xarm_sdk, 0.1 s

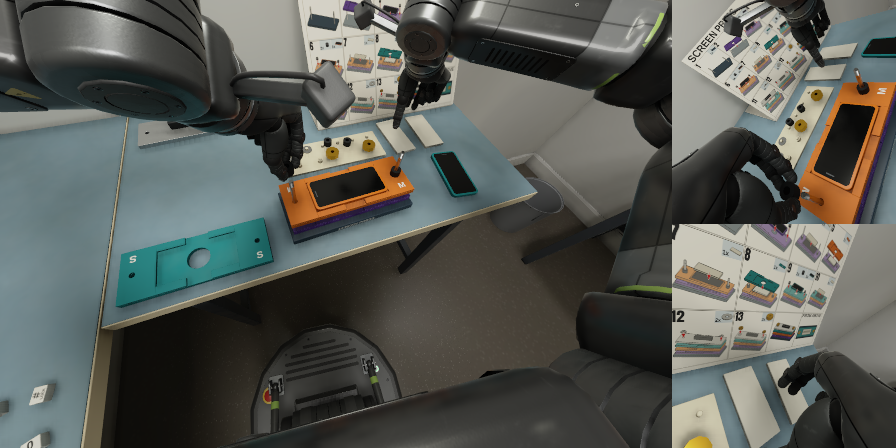R 592 -269 97, 1 0 -100, 72 -69 0, 65, tips 15 6 125, 24 87 126, 7 87 125, -10 40 66, -21 39 59. L 423 -3 150, -1 0 -100, -90 44 1, 13, tips 14 -32 125, 23 -59 125, 6 -60 125, -10 -42 57, -22 -42 52. Base. Camera 178 -17 401, 47 -13 -87, -20 -98 4
right.set_servo_cartesian([592.0, -268.8, 97.5, 179.7, -0.3, 46.3])
right.set_gripper_position(579)
right.move_thumb(14.8, 6.3, 124.8)
right.move_index(23.7, 86.6, 125.6)
right.move_middle(6.6, 86.7, 125.2)
right.move_ring(-10.2, 40.0, 65.9)
right.move_little(-21.2, 39.4, 59.4)
left.set_servo_cartesian([423.3, -3.1, 149.9, 179.7, -0.1, -116.1])
left.set_gripper_position(112)
left.move_thumb(14.4, -32.1, 124.6)
left.move_index(23.3, -59.2, 125.5)
left.move_middle(6.0, -60.2, 125.4)
left.move_ring(-10.5, -42.2, 57.2)
left.move_little(-21.8, -41.6, 52.2)
base.move(0.0, 0.0, 0.0)

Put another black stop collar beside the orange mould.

right.set_servo_cartesian([608.2, -275.8, 85.0, 179.5, 0.1, 35.8])
right.set_gripper_position(578)
right.move_thumb(14.8, 6.4, 124.9)
right.move_index(23.7, 86.8, 125.6)
right.move_middle(6.5, 86.2, 125.1)
right.move_ring(-10.2, 39.9, 65.9)
right.move_little(-20.8, 39.4, 59.5)
left.set_gripper_position(0)
left.move_thumb(15.4, -40.0, 122.7)
left.move_index(22.7, -56.2, 124.6)
left.move_middle(5.6, -55.2, 123.6)
left.move_ring(-10.6, -42.4, 56.9)
left.move_little(-21.1, -40.7, 52.9)
base.move(-0.1, 0.0, 0.0)
